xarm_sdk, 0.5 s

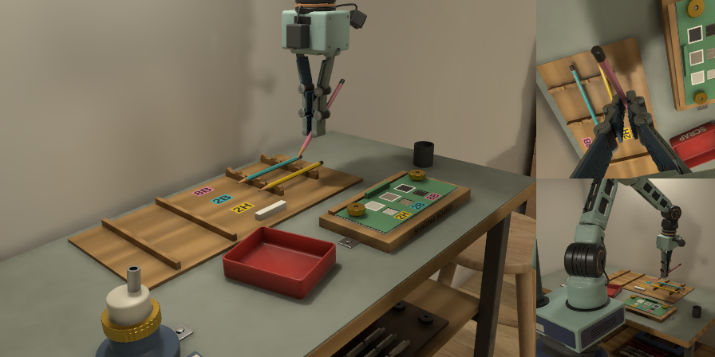R 523 -3 118, -1 7 -100, -100 1 1, 7. Base. Camera -62 663 396, 67 -63 -39, -70 -71 -6
arm.set_servo_cartesian([523.3, -2.5, 118.3, 179.4, 4.0, -90.7])
arm.set_gripper_position(42)
base.move(0.0, 0.0, 0.0)

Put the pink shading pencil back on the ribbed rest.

arm.set_servo_cartesian([613.2, 22.8, 93.5, 179.3, 33.5, -90.9])
arm.set_gripper_position(0)
base.move(-0.1, -0.1, 0.0)
